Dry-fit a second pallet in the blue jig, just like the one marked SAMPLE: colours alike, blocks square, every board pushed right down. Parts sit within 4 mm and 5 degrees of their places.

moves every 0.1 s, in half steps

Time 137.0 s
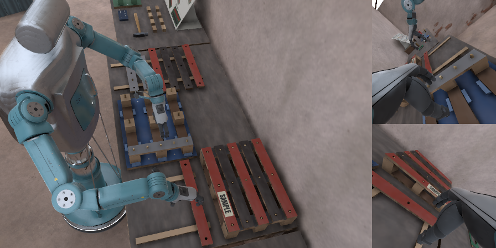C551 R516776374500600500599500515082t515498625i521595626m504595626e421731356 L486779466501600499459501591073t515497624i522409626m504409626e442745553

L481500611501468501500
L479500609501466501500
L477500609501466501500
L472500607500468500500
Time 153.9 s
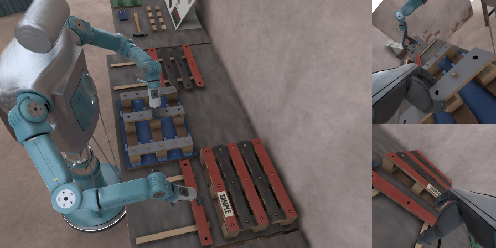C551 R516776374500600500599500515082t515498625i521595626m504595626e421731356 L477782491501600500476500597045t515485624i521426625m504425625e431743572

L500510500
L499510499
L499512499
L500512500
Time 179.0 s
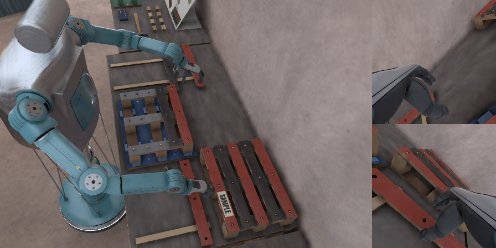C551 R528798393500600500597500525069t515505625i521589626m504589625e435738376 L524776544500600500403500477069t515495624i521411626m504412626e437736574

hold
hold
hold
hold
R500526500t500500499i500498500m500497500 L500500500499500501500
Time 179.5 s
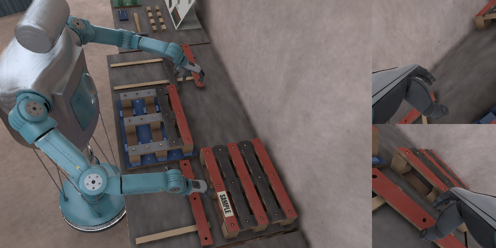C551 R528799393500600500597500525069t515505625i521589626m504589625e435738376 L524776544500600500403500476069t515495624i521411626m504412626e437736574

R499550499t500506500i500493500m500492500
R497546500t500511500i500489500m500488500
R500524500t500512500i500489500m500488500
R500508500t500510500i500489500m500488500
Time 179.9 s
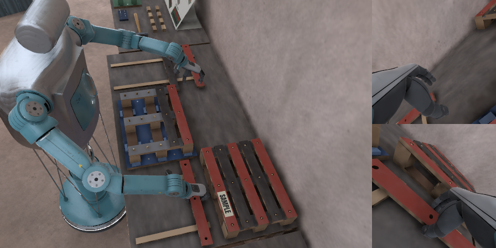C551 R528806393500600500597500525046t515516625i521577626m504576625e436740380 L524776544500600500403500476069t515495624i521411626m504412626e437735574

Rt500509500i500494500m500495500
Rt500498500m500499500
Rt501508498i500494498m500497498
Rt501519496i499487497m500493498
Rt502528493i499484496m500491497
R500494500
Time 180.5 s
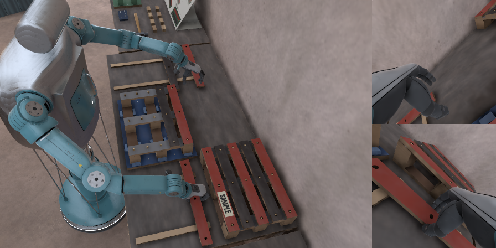C551 R528807393500600500597500525040t515518624i521572625m504573625e436740380 L524776544500600500403500476069t515495624i521411626m504412626e437735574

R500474500t502528493i500482495m500489497
R499450501t502526494i500482496
R497422508t502525494i500483496m500490498
R490404519t502524495i499485497m500491498
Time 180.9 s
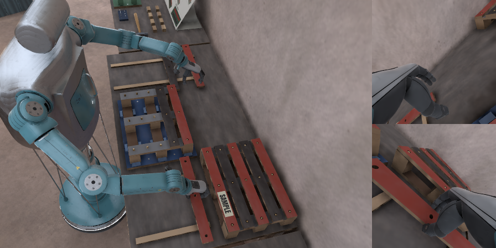C551 R528797393500600500597500525039t515518624i521572625m504572625e435738375 L524776544500600500403500476069t515495624i521411626m504412626e437735574

R484400533t502522495i499486497m500492498
R478410544t501521496i499487497
R470434559t501519496i500488497m500493498e495490483
R462458571t501518496
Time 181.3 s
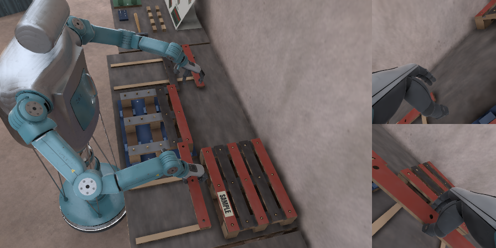C551 R523779402500600500597500524040t515518624i521572625m504572625e433735370 L524776544500600500403500476069t515495624i521411626m504412626e437736574

R455480585t501518497i500489498
R452490594
R449496599
R449498599500500500500
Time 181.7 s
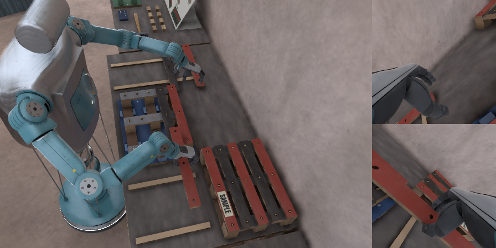C551 R515776419500600500597500524040t515517624i521572626m504572625e432739372 L524776544500600500403500476069t515495624i521411626m504412626e437736574

R449498599
R449498599
R450496598
R449498599
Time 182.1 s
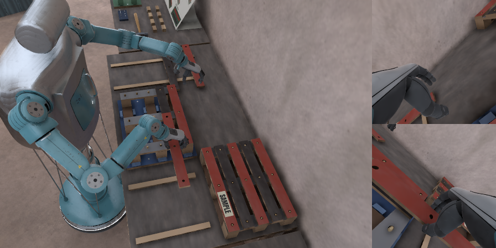C551 R503776442500600500597500524040t515517624i521572626m504572625e433744382 L524776544500600500403500476069t515495624i521411626m504412626e437736574

R449498599
R449498599e512512562
R449498596
R449496596
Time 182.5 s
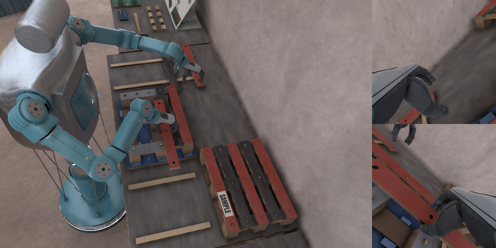C551 R494775461500600500597500524040t515517624i521572626m504572625e436748395 L524776544500600500403500476069t515495624i521411626m504412626e437735574

R449498599
R449500599
R452508594
R456516582
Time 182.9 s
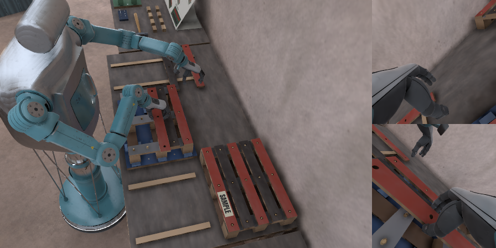C551 R482776484500600500597500524040t515517624i521572626m504572625e435750411 L524776544500600500403500476069t515495624i521411626m504412626e437735574

R468526558e493504541
R483530532e502498514
R497520511e507492499
R500510503e509492495
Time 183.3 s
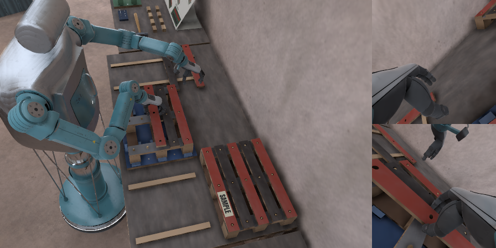C551 R478781492500600500597500524040t515517624i521572626m504572625e435750417 L524776544500600500403500476069t515495624i521411626m504412626e437735574

Re506494495
hold
hold
R500502500
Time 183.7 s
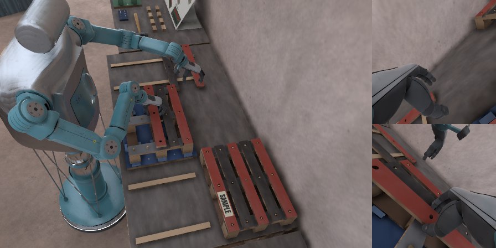C551 R477782492500600500597500524040t515517624i521572626m504572625e436749416 L524776544500600500403500476069t515495624i521411626m504412626e437735574

R499506499501498501500
R499510499
R501510499
R500512500
